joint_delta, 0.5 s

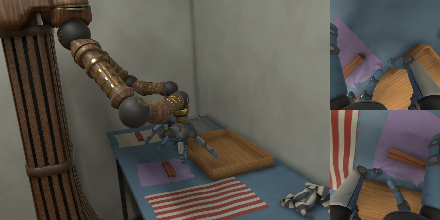R joints 69 56 -115 116 49 -86 -7, 502 -248 85, 0 0 -100, 45 89 0, 28, tips 0 -24 179, 145 0 159, 0 24 179, -146 0 157. L joints 31 42 -95 104 43 -97 -18, 514 -27 94, -1 0 -100, 0 100 0, 28, tips 0 24 179, 145 0 157, 0 -24 178, -144 0 159. Torso joints 513. Base. Camera 98 -1669 725, 22 94 -26, 97 -25 -8

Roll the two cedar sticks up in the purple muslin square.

R480549489480538552320501t500499501i502500499m500500500r500500500 L432498535453498514510501t500500501i500500500m500500500r497500497
